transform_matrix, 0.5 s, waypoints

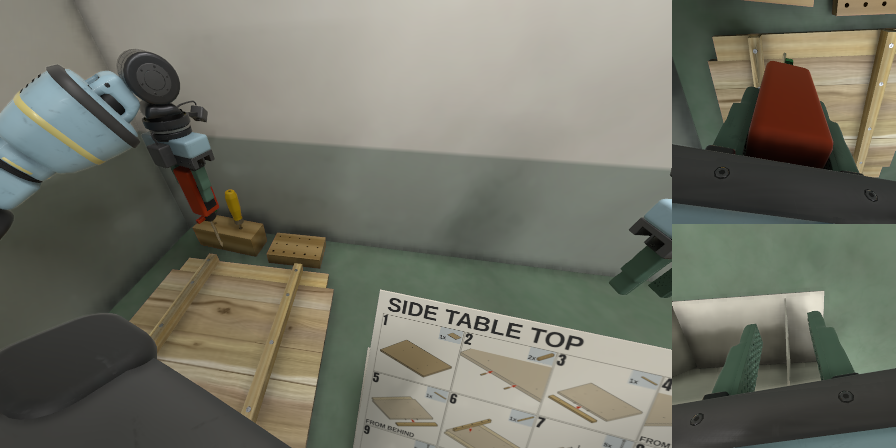R 540 -250 265, 1 0 -100, 34 -94 0, 40. L 460 480 258, -1 -1 -100, 3 -100 0, 42. Base. Head 25 40. Camera 189 36 536, 69 32 -64, 42 -91 0
right matrix: 0.941 0.339 0.011 0.540 0.339 -0.941 0.002 -0.250 0.011 0.002 -1.000 0.265; gripper: 0.040
left matrix: 1.000 0.025 -0.005 0.460 0.025 -1.000 -0.005 0.480 -0.005 0.005 -1.000 0.258; gripper: 0.042
base: 0.000 0.000 0.000
head: 0.438 0.699

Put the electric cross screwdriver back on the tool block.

right matrix: 0.941 0.340 0.011 0.540 0.340 -0.941 0.002 -0.250 0.011 0.002 -1.000 0.265
left matrix: 0.985 0.171 -0.002 0.530 0.171 -0.985 -0.007 0.612 -0.003 0.006 -1.000 0.251; gripper: 0.032
head: 0.438 0.700
